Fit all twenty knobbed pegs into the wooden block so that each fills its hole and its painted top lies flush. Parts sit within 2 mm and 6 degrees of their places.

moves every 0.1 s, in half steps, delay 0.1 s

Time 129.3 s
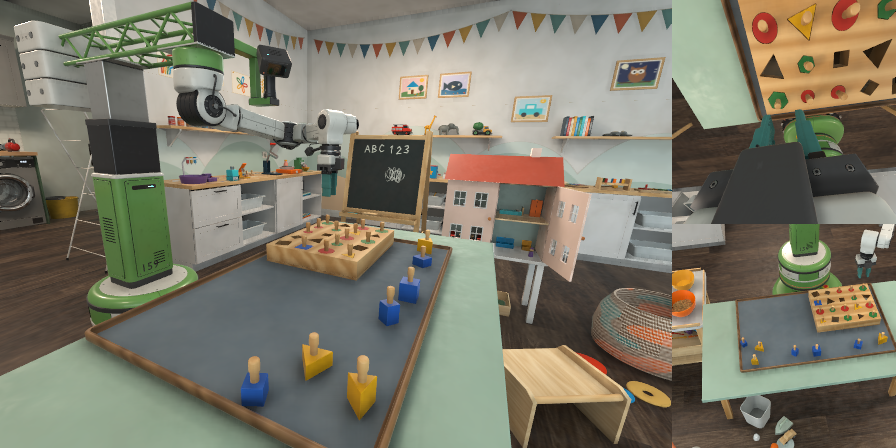C514 R491539500500600500459500409032e447488572

B533461501
B536458501
B536457500
B534458500
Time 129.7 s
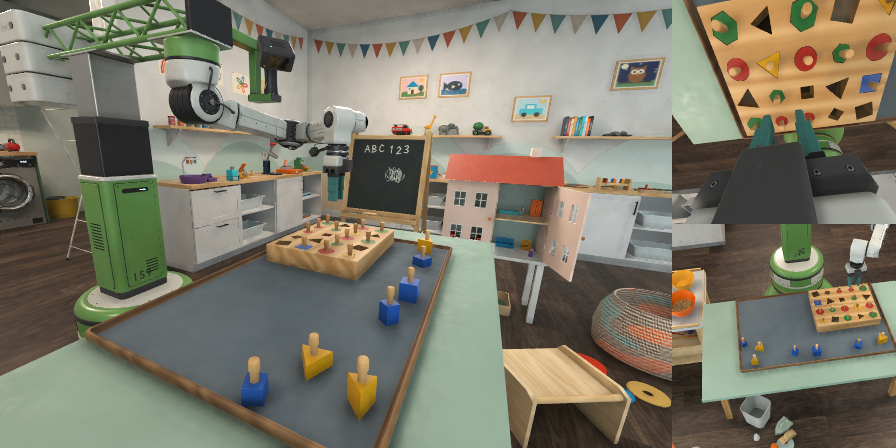C514 R497539478500600500460500409032e452488551

B531463500
B526469500
B518478500
B510488500
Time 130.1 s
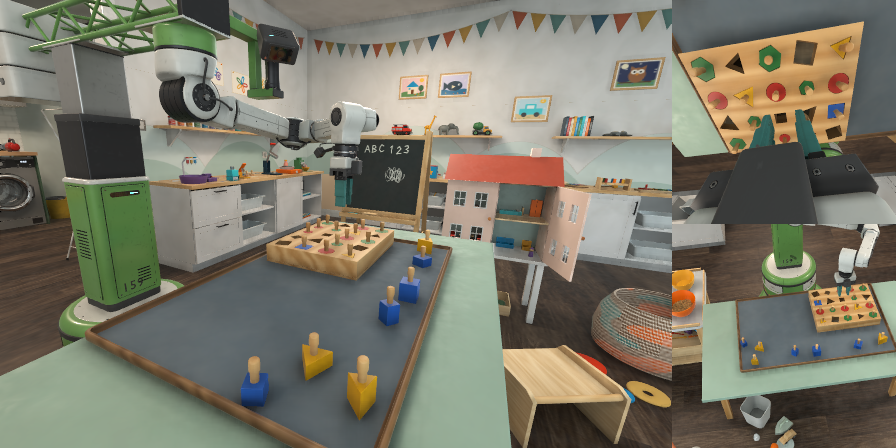C514 R501540458500600500460500409032e457488530

hold
hold
hold
hold
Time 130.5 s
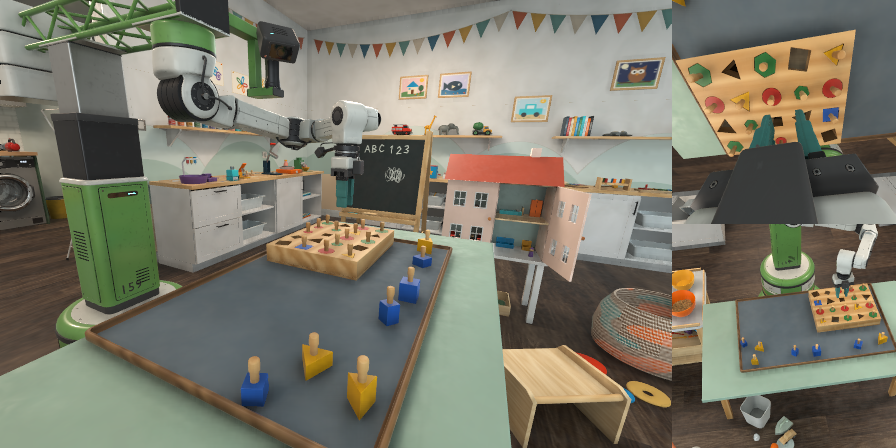C514 R502539456500600500460500409032e458488526

R503500481500502500500
R509502459500504500500
R515502435500508500500
R517502418500510500500
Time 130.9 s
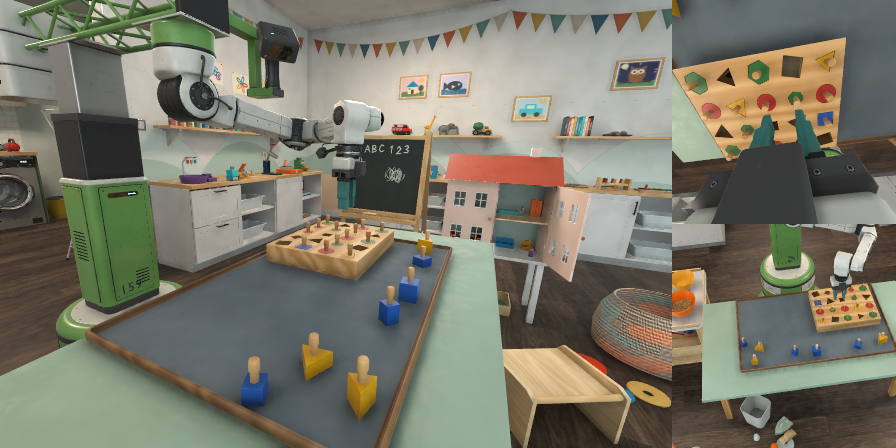C514 R503540450500600500458500409032e462488523

R521504402500512500500
R523506396500512500500e568494421
R523504394500510500500
R523504394499510497500
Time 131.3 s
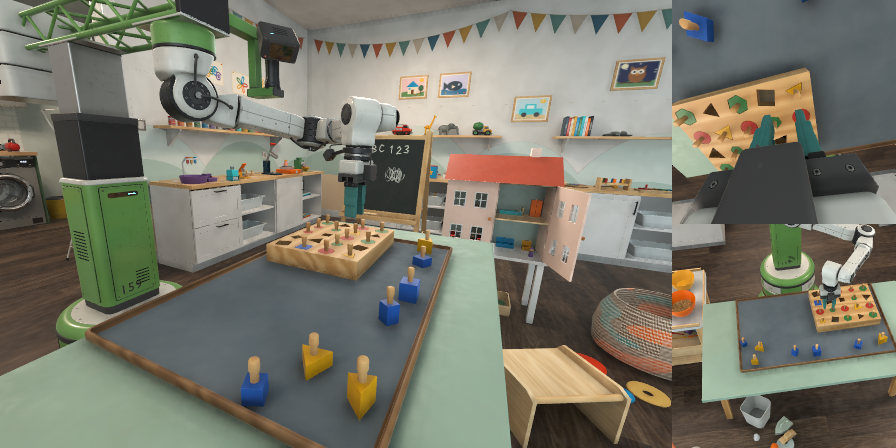C514 R508541430499600501450500413032e476489508

R524504393499510497500
R524504393498512499500
R524504393498512499500
R523506394500510500500e533492402
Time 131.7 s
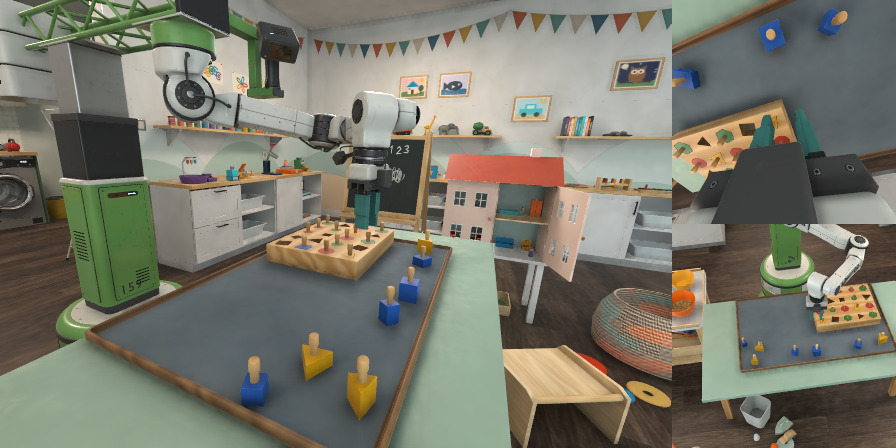C514 R513542406500600500443500418032e487489487

R522508393500510500500e528490395
R523512396498512499500e520496397
R522518405498512499500
R519526419499510497500
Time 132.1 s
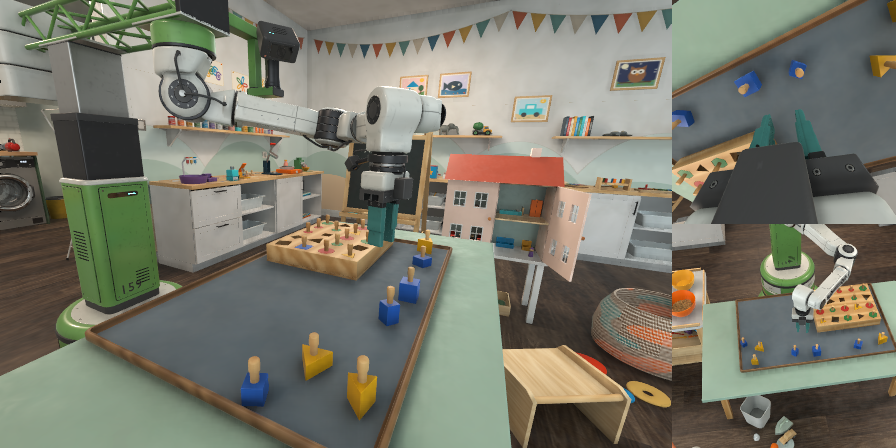C514 R518544384499600500436500423032e493487465

R514530441499510497500
R508530464498512499500
R505524482500510500500
R501516494500506500500
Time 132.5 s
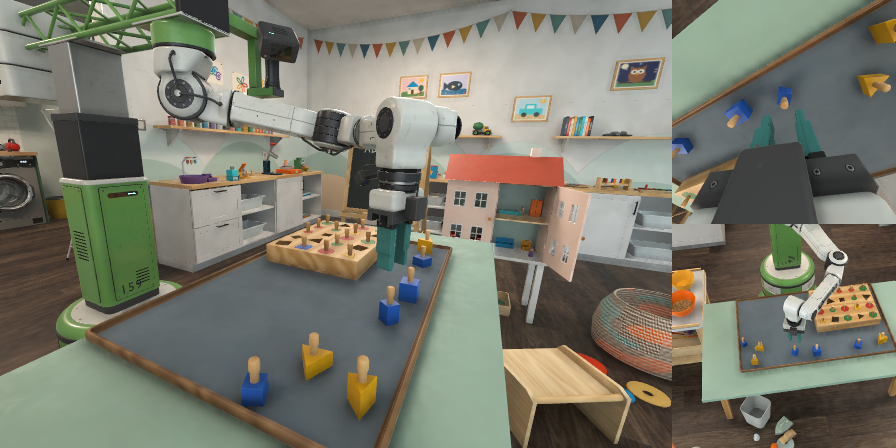C514 R520550372500600500430500428032e493490451

R501506498
hold
hold
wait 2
R500518500
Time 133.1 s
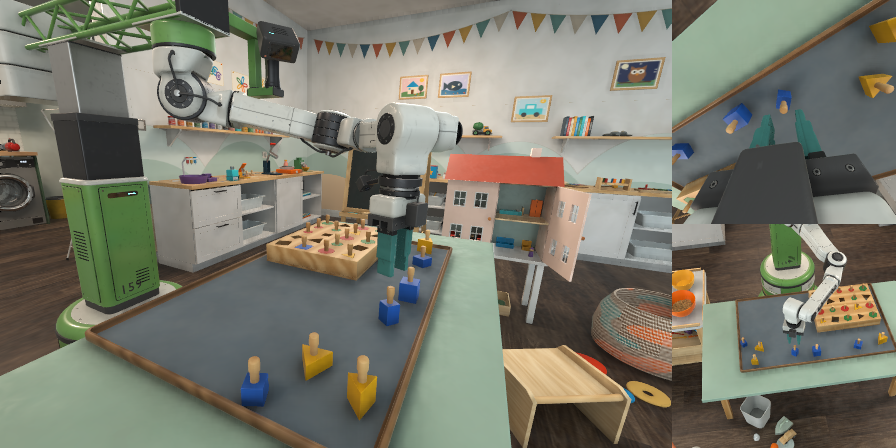C514 R520552372500600500429500429032e493491449

R499538502
R497546501500502500500
R500542500500502500484e496514500
R500532500
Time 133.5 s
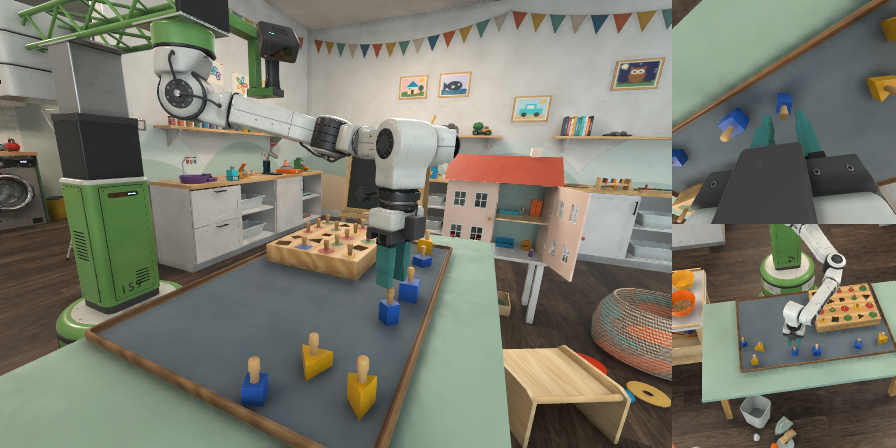C514 R520558372500600500429500430032e492494449

R499520502
R500508500
R500502500
hold
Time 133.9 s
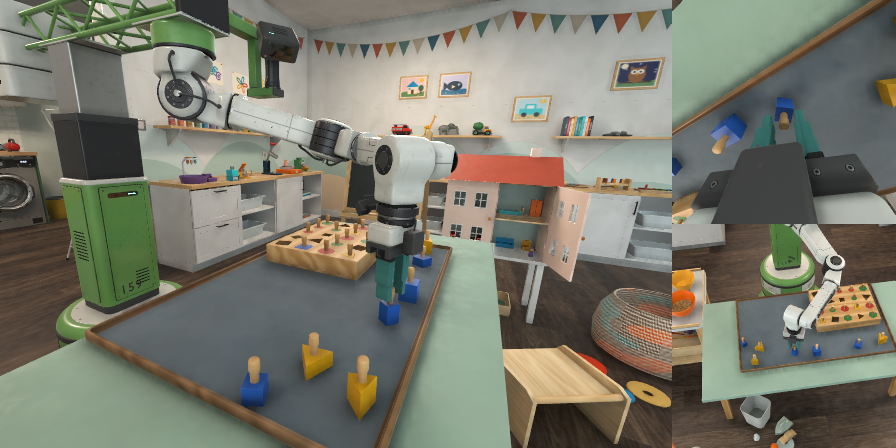C514 R520563372500600500429500430025e491496449

R500500500501500498483
hold
hold
hold
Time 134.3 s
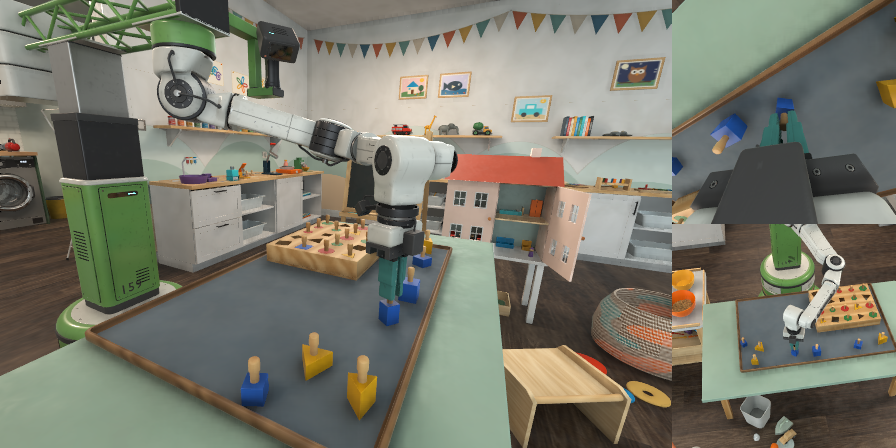C514 R520563372500600501429501430012e491496448

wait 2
R499482502
R499462502
R500438500
R498424504
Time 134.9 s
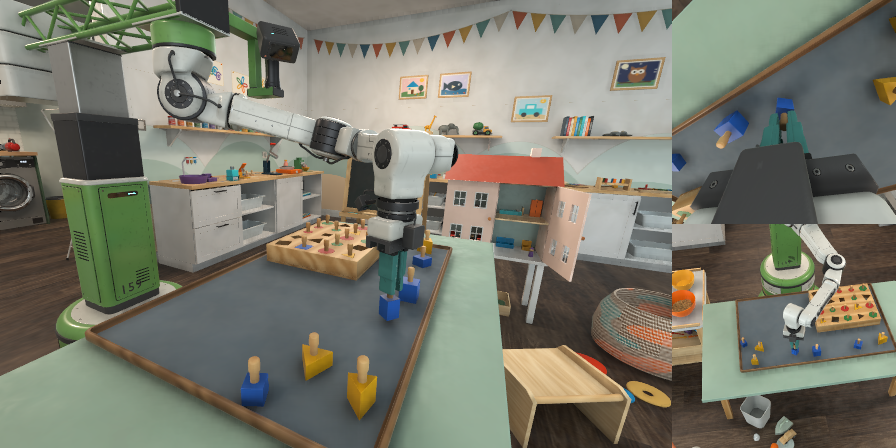C514 R520560372501600501429501430012e492494449

R492418523499496502500e509458530
R484424546499490502500
R477446572500486500500
R472472589500482500500
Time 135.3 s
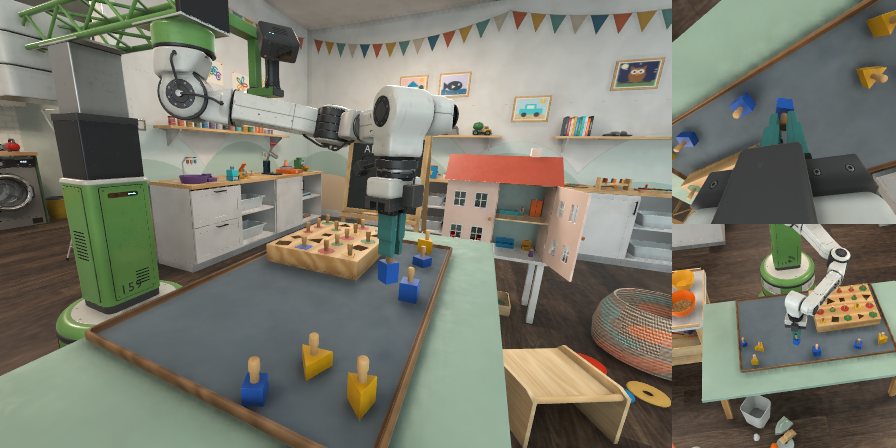C514 R519543377500600500431500427012e494486456

R469490599500480500500
R469498599501480503500e479508598
R467500598501480503500e473504595
R469500599500480500500e466506595
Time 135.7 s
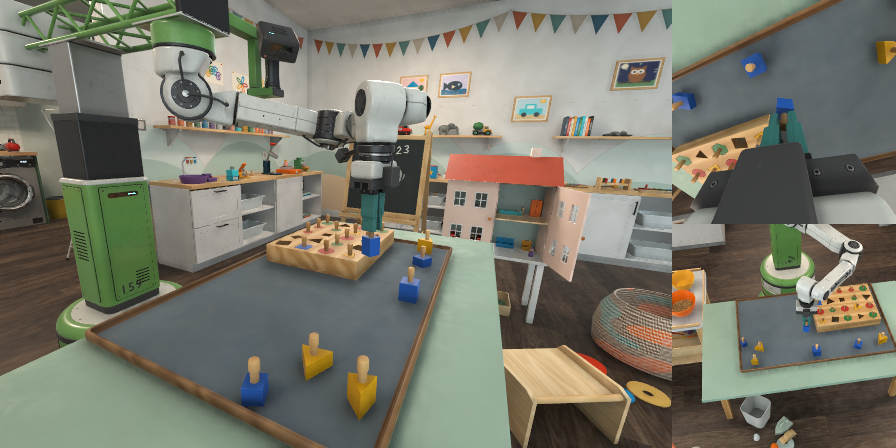C514 R512540397501600500442500419012e491487477

R468500601500480500500e459508596
R468502601501480503500e454508593
R467500598501480503500
R468500596502480501500
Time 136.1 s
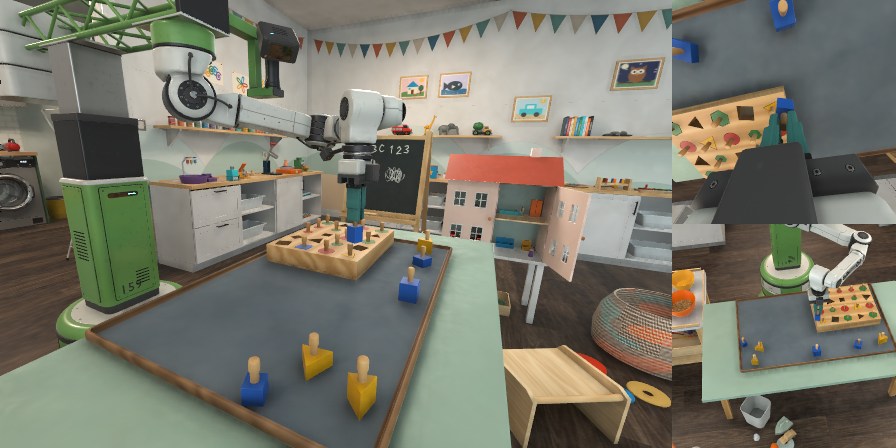C514 R506540419501600500455500411012e482488498

R469500599500480500500
R469500599500482500500
R469498599500480500500e424500577
R470500597502480501500e421496573
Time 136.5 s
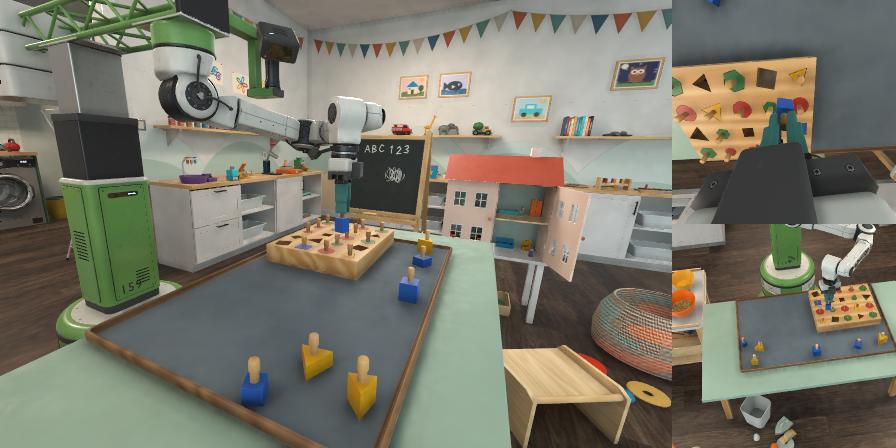C514 R499540440501600500468500405012e468491516

R469504599502480501500e415500568
R469510595502482501500e413506560
R475520580500484500500e421510545
R481532560499488502500
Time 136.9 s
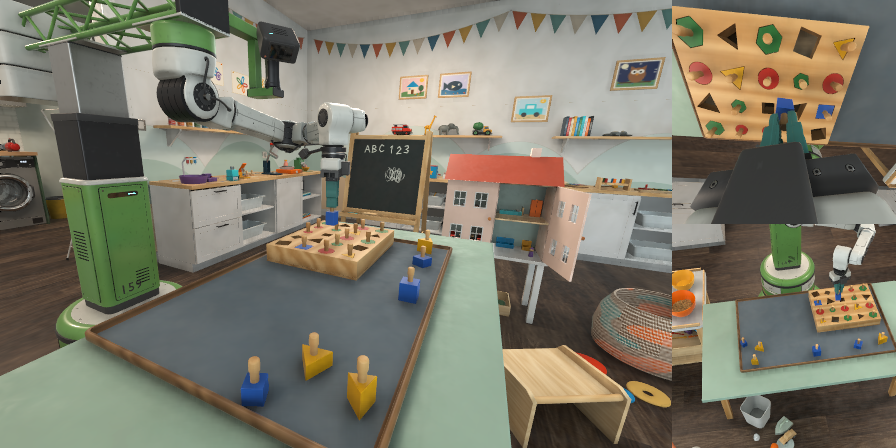C514 R493541461501600500482500402012e450491531

R488536534
R495530513
R499520502
R500512500
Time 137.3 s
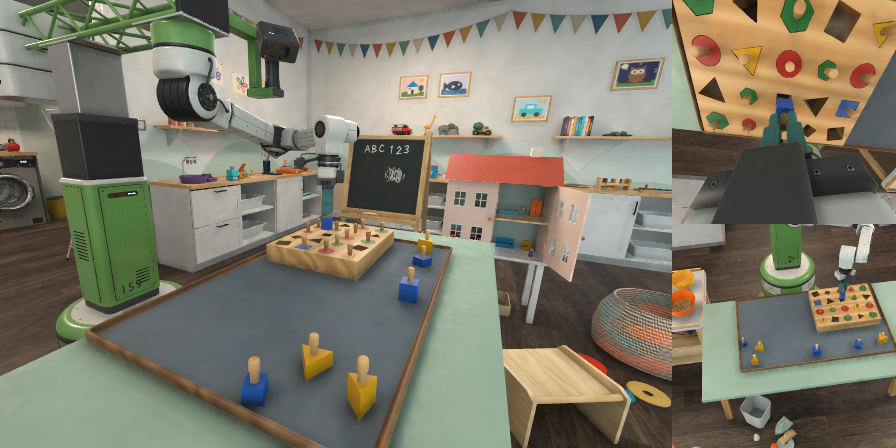C514 R490548470500600500488500401012e440495535

R500506500
hold
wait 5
R500502500
R500506500
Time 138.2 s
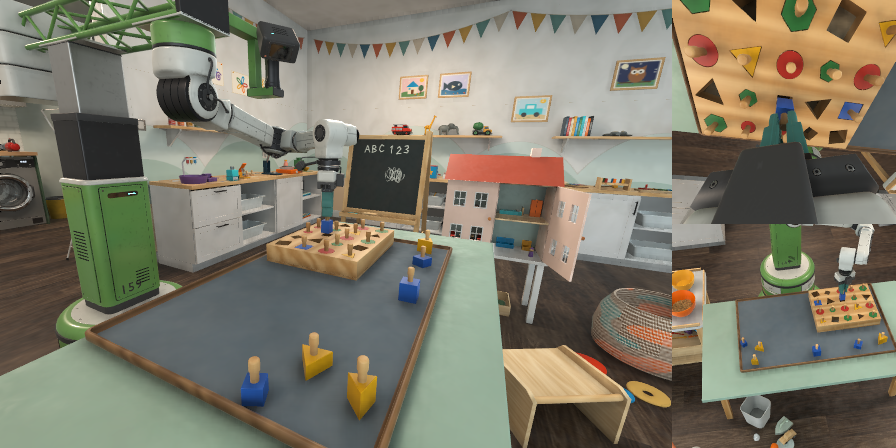C514 R490550470500600500488500401012e440496535

R500512500
R500518500
R502526501
R502530501
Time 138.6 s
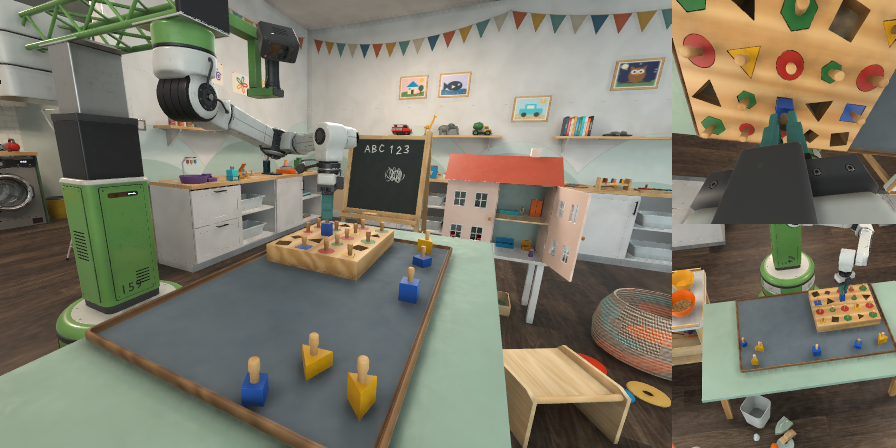C514 R490552470500600500488500401012e440497535

R500534500
R500532500501500498500
R500524500
R500516500
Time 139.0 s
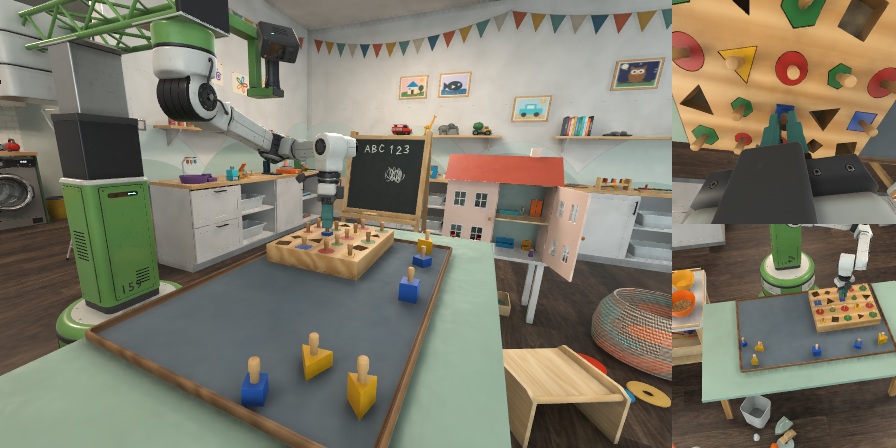C514 R490559470500600500488500401012e438501534

R500508500
hold
hold
R500504500500500500510
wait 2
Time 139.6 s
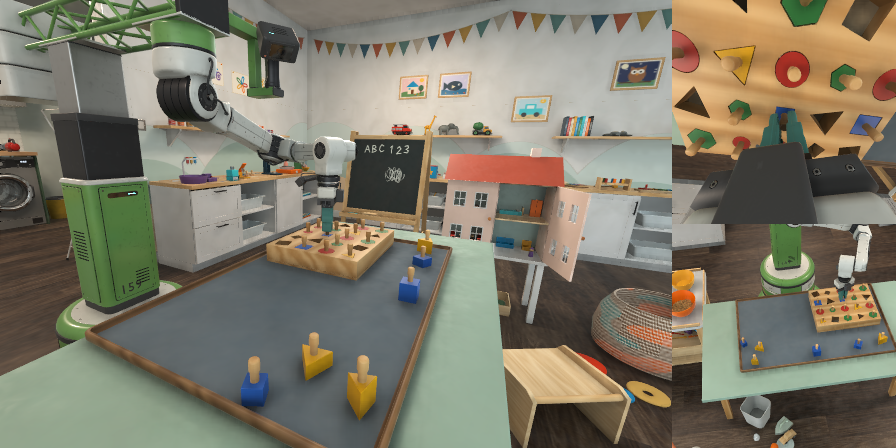C514 R490561470500600500488500401012e438502534

hold
hold
hold
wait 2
R500480500500500500510
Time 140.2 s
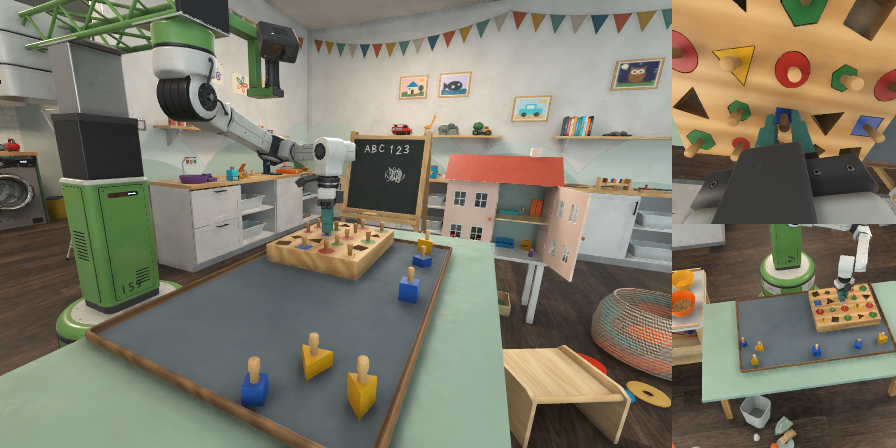C514 R490562470500600500488500401022e438503534

R500462500e509474505
R509444496500502500500
R524438490500506500500
R550448479500510500500
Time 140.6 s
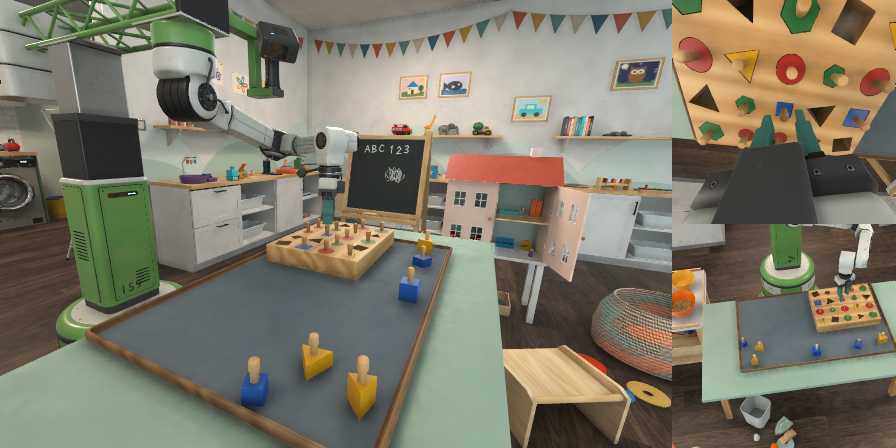C514 R492553469500600500487500401032e440498535

R576466469500514500500
R589484462500516500500e582478454
R594494462500516500500e577482451
R594498462500514500500e573486446
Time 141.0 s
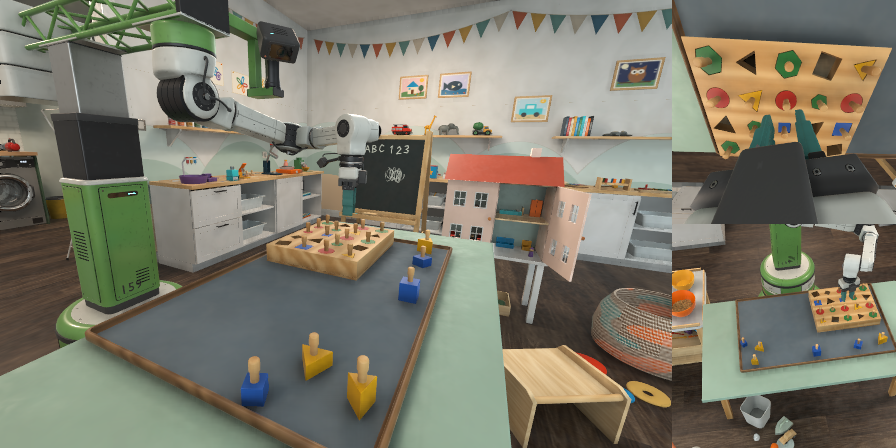C514 R508546462500600500476500403032e454493528

R594500462501514498500e567488443
R594500462501516498500e566490438
R596500461501516498500e564488433
R596502461499514497500e558490431
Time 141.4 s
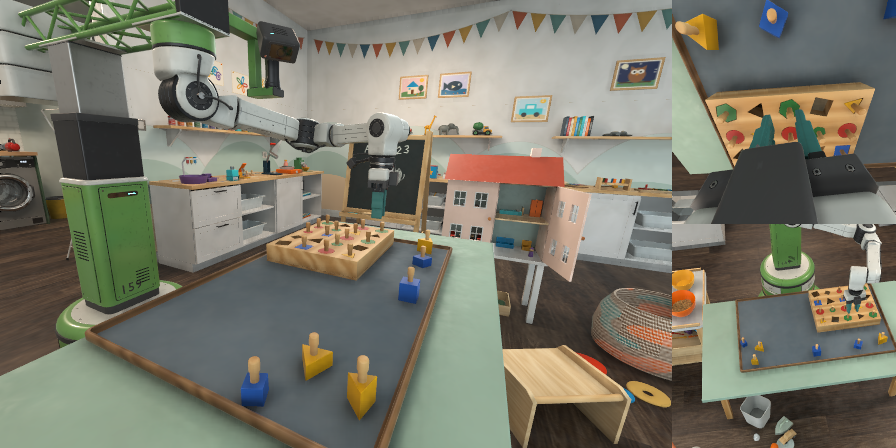C514 R528546454499600500465500406032e469490515

R594502462499514497500e556486426
R587506466501516498500
R581512469501516498500
R563520477501514498500
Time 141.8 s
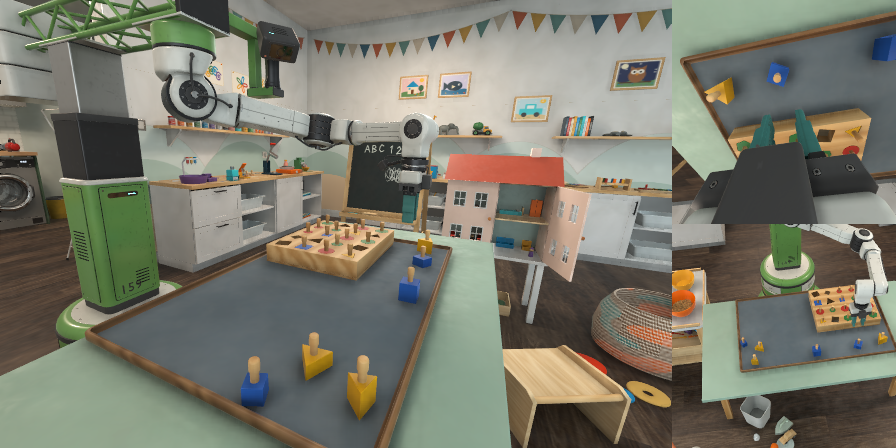C514 R547547446499600500455500411032e482487499

R543524485501514498500
R524520493499512497500
R510514499499508497500
R502508501500504500500
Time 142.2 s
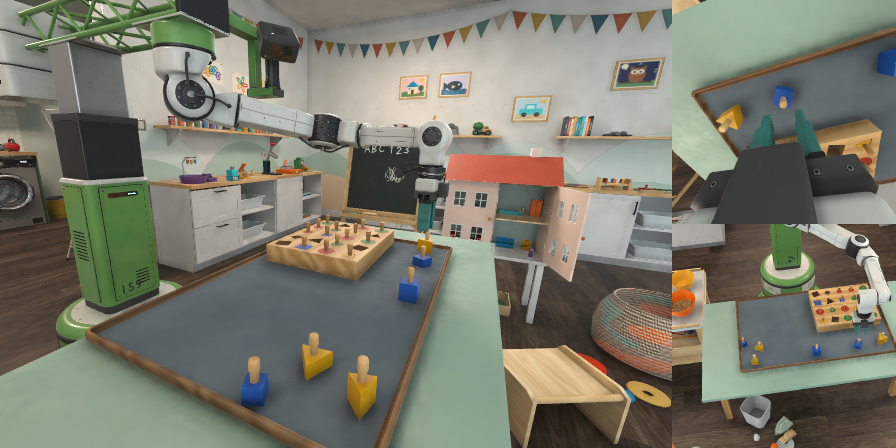C514 R556551443500600500447500415032e487488488

R500504500500502500500
hold
hold
hold
R499516502
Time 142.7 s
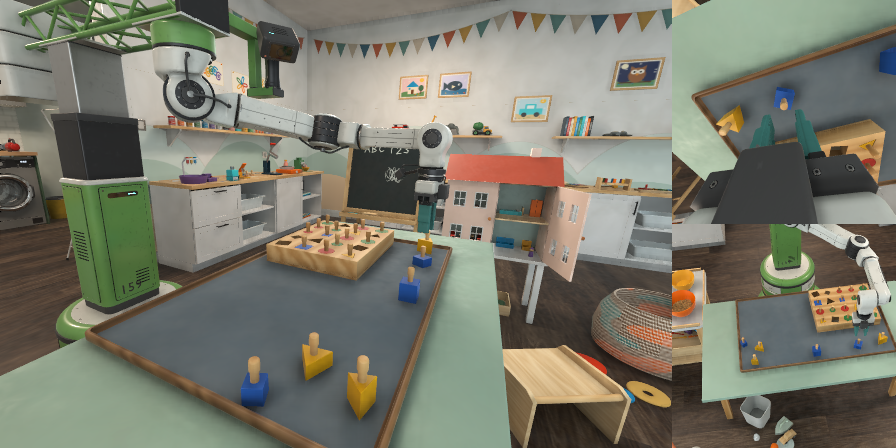C514 R556552442500600500446500416032e487489488

R499532502
R498540499
R498540499
R500540500
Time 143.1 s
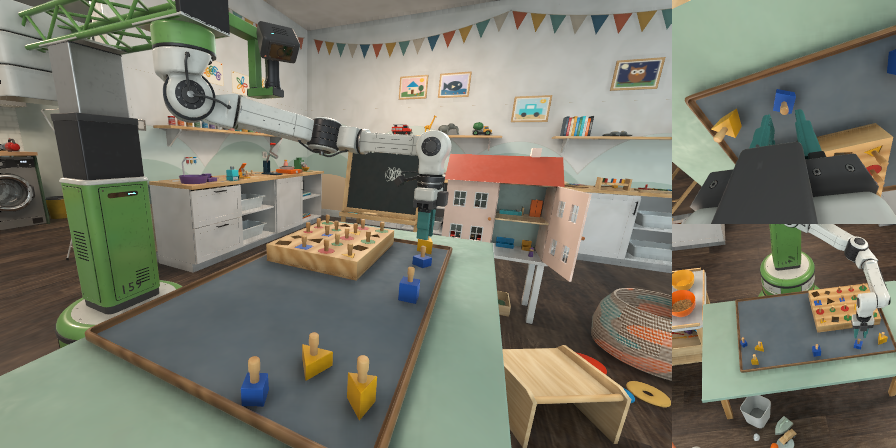C514 R556558443500600500446500416032e486492487

R500538500500502500484
R500530500
R500520500e502500496
R500508500e500498500
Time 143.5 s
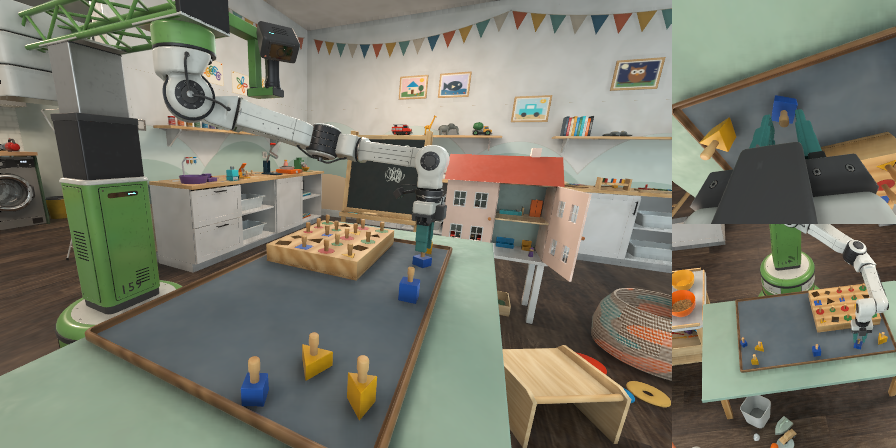C514 R556566443500600500445500417030e486496486

hold
hold
R500498500500500500484
hold
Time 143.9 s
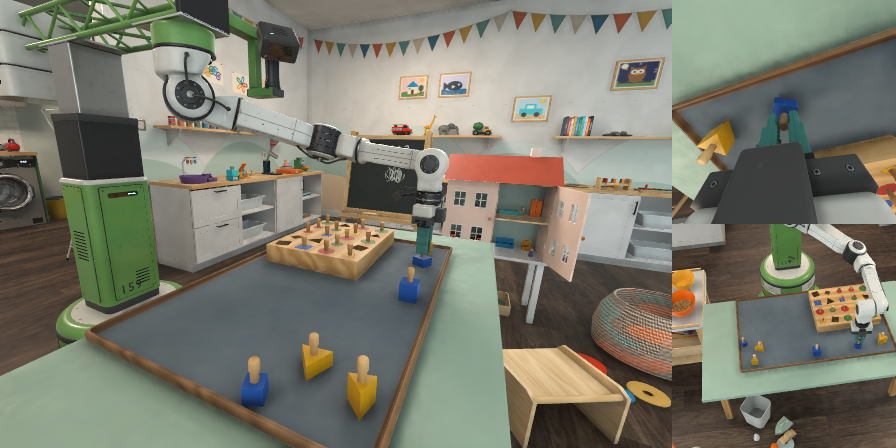C514 R556567443500600500445500417016e486496486

hold
hold
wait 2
R500482500
R500460500
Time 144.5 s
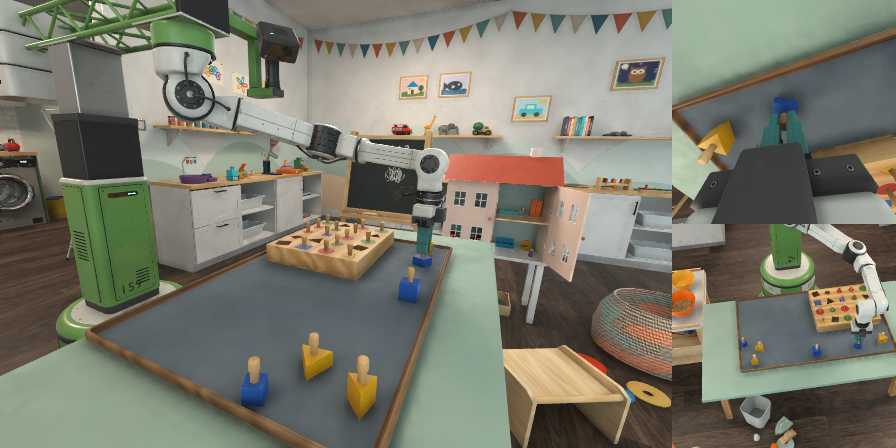C514 R556567443500600500445500417012e486496485

R499438502
R494426499500498500500
R476420498500496500500e498458529
R455426498502494501500
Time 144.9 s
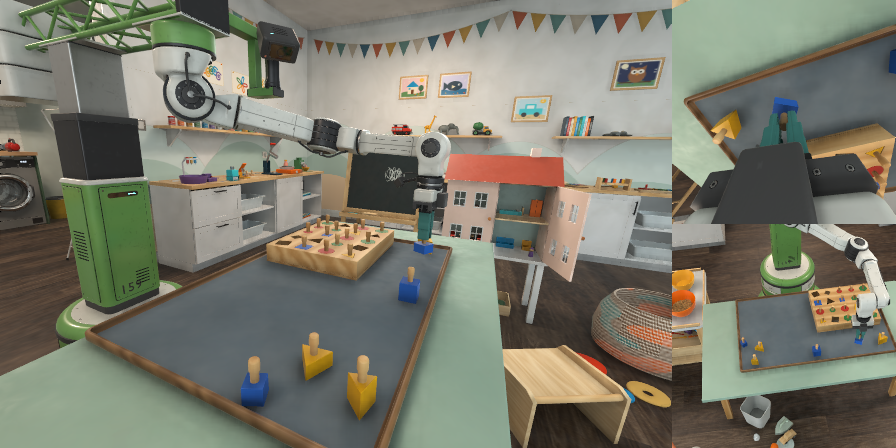C514 R555555443501600500445500416012e486491488

R431448497501488503500
R413470496499484502500
R404488496499484502500
R403498495499484502500e465512552
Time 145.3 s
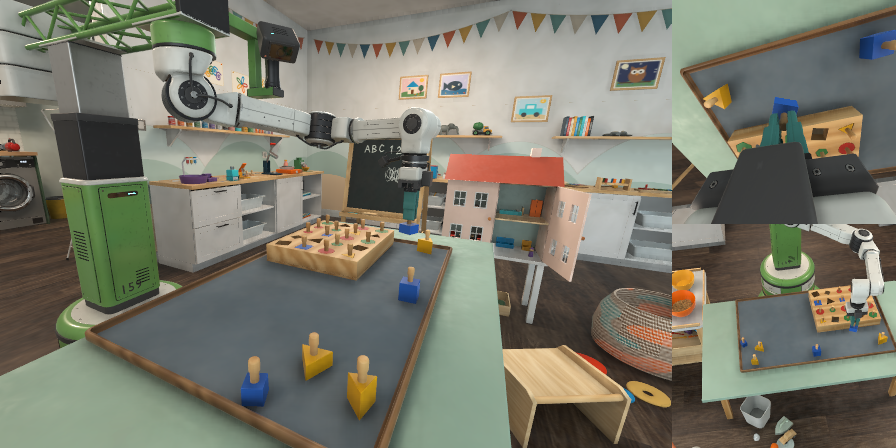C514 R542544442501600500452501412012e482487499

R403506495499484502500e466514545
R404510496500484500500e467518539
R419522494500486500500e473522529
R437534495499490502500
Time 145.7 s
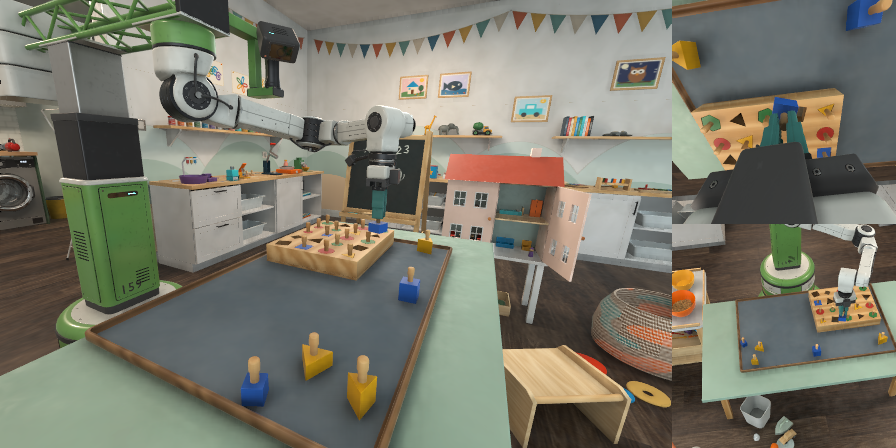C514 R521544441501600500463501407012e474490509

R461538497
R483532498
R496522500
R499512502
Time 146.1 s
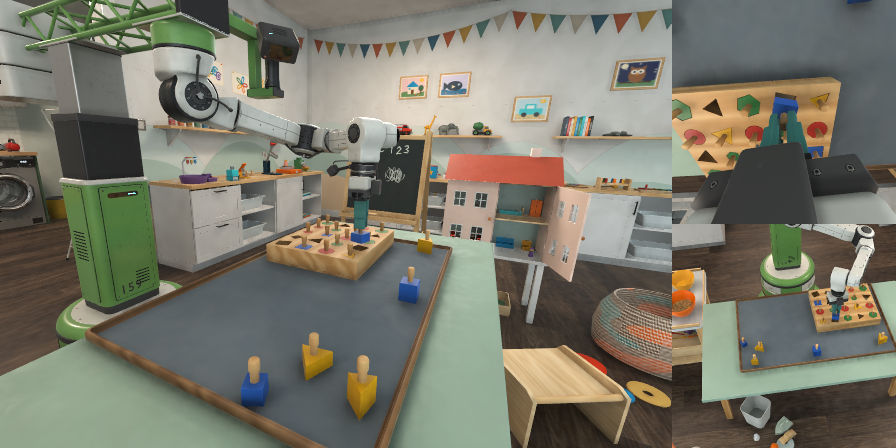C514 R512551441500600500467500406012e471495512

R500506500
hold
hold
hold
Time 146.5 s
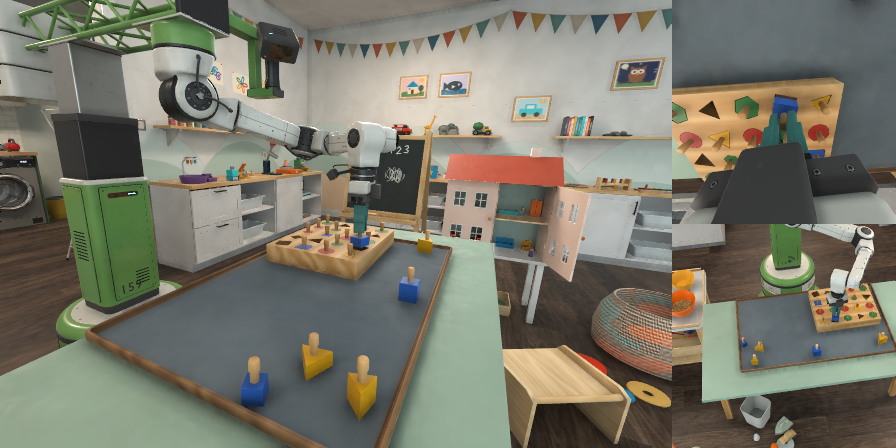C514 R512553441500600500467500406012e470496512

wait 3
R500502500
R502506501
R502512501
R500518500
R498526499
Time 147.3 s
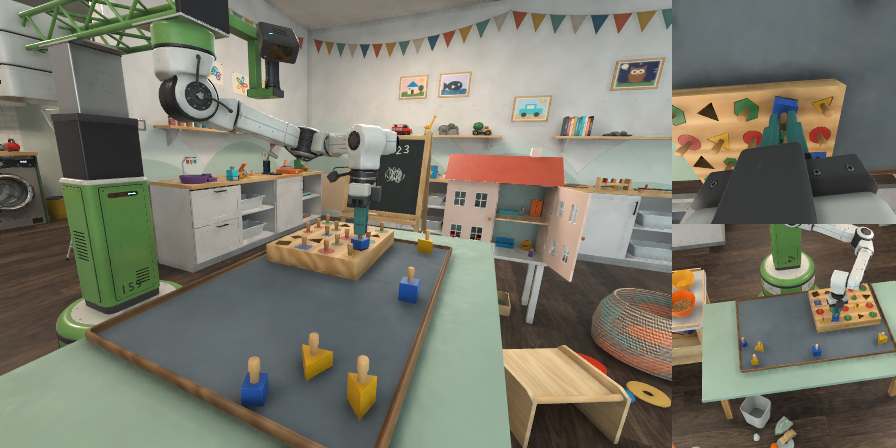C514 R512555441500600500467500406012e470497512

R499532502
R500526500
R500516500
R500508500
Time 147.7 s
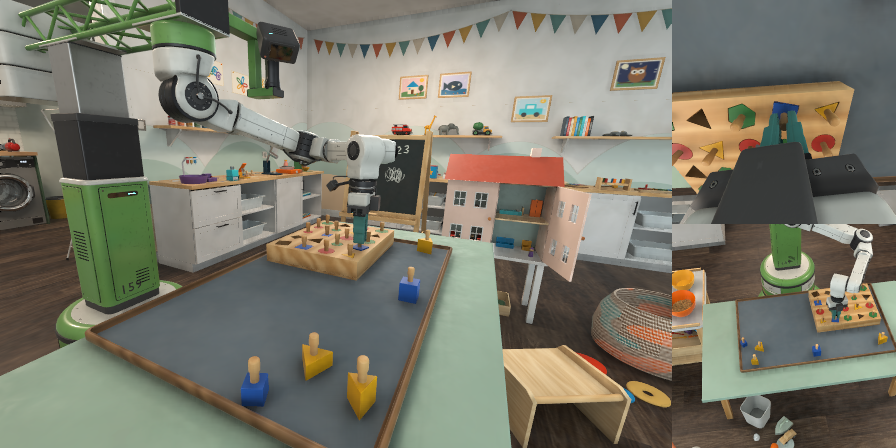C514 R512561441500600500467500406012e469500511

hold
hold
R500502500502500501510
hold
hold
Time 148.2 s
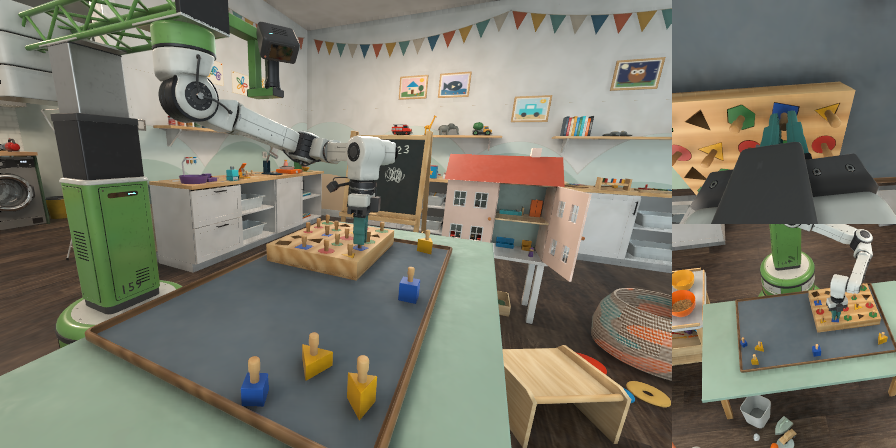C514 R512561441500600500467500406012e469501511

hold
hold
hold
hold
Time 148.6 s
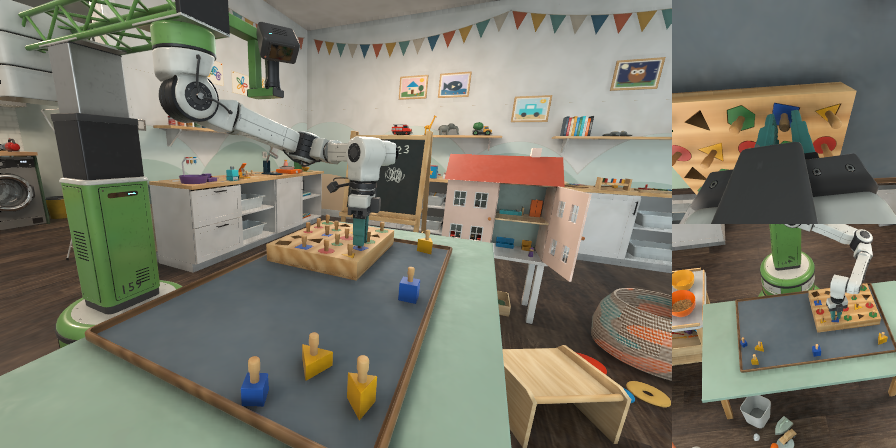C514 R512562441500600500467500406022e469501511

hold
R500482500500500500510
R501464498e507472504
R505446487500502500500e516466495
R514442471500504500500e528468479
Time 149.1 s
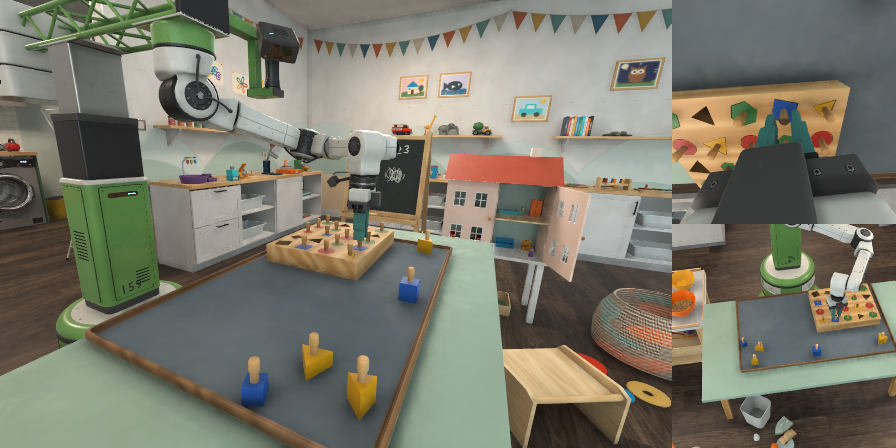C514 R513556440500600500467500406022e470498511

R528454445500508500500e544474453
R539472421500510500500e554480429
R544488408500510500500e555488416
R546496407500510500500e550490413
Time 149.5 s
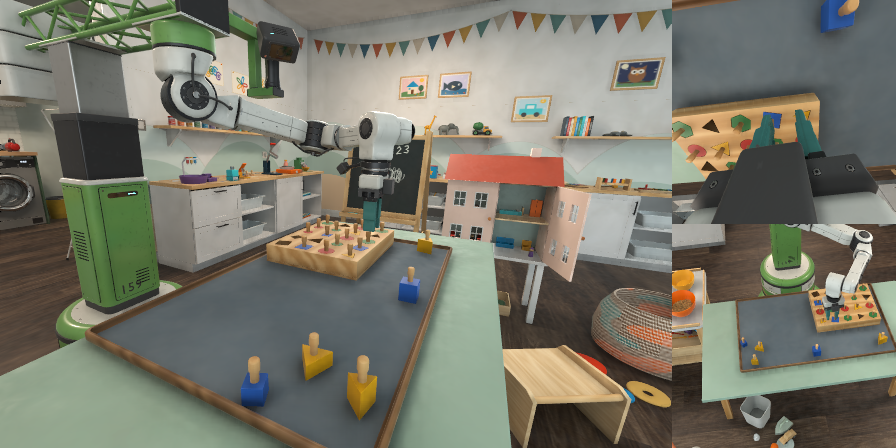C514 R519548427499600500461500408032e479492502

R545500409501510498500
R545500409499510497500
R542502414498510499500
R539508421500510500500
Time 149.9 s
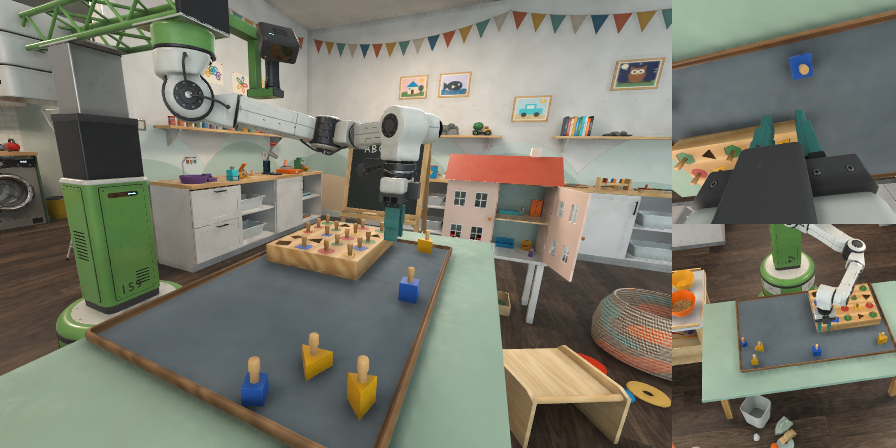C514 R529548407500600500454500411032e489490482

R529512438501510498500
R521514457499510497500
R514514478498508499500
R506512489498506499500
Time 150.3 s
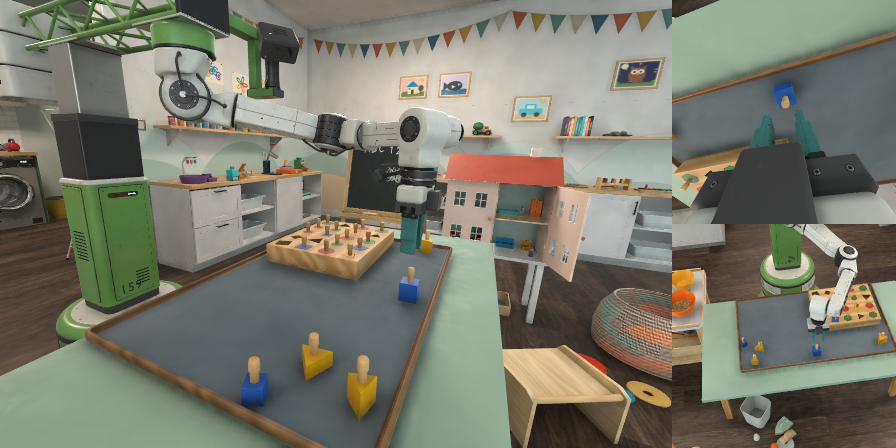C514 R534551395500600501448500415032e492491466

R502506496
hold
R500500500
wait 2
R500518500e500504496
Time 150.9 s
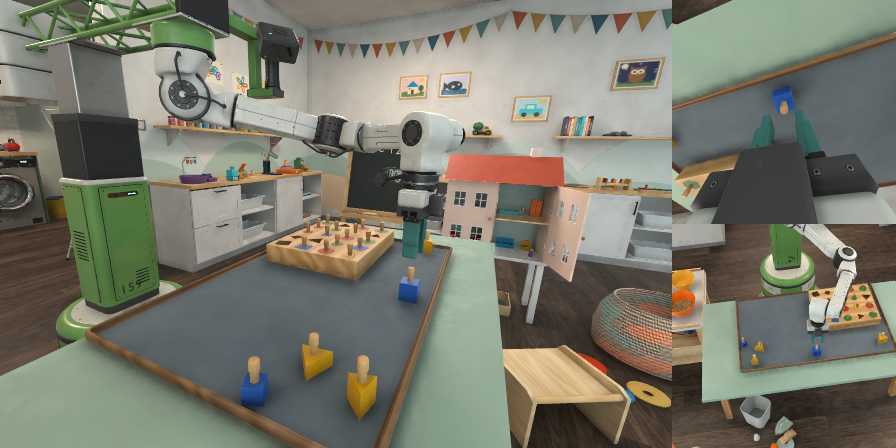C514 R535552394500600500446500416032e492491465

R498536499e497512496
R498544499
R498540499500500500484
R499530502
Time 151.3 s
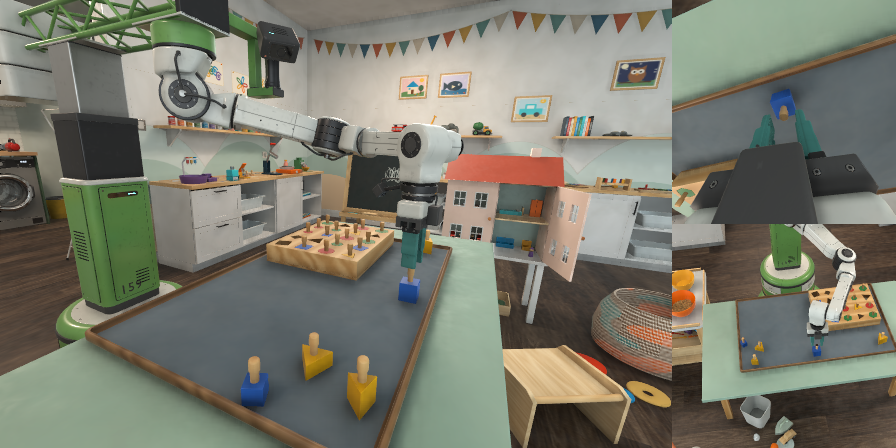C514 R535558394500600500446500416032e492494464

R499520502
hold
hold
R500498500500502500484
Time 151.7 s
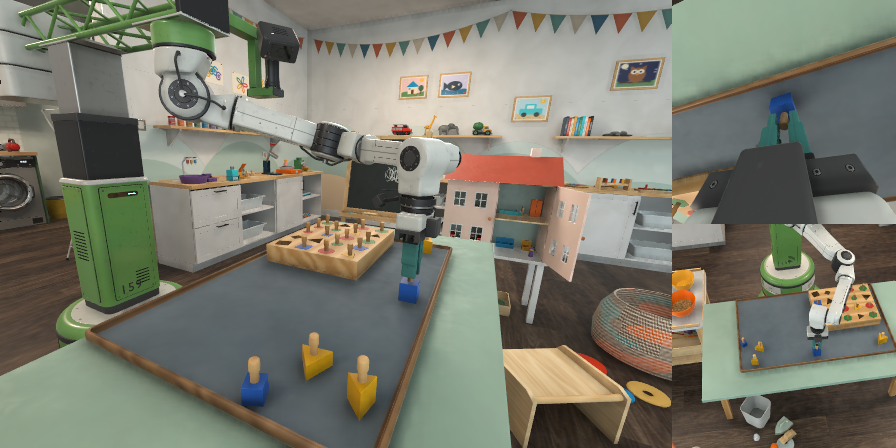C514 R535563394500600500446500416016e491497464

hold
hold
hold
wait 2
R500482500
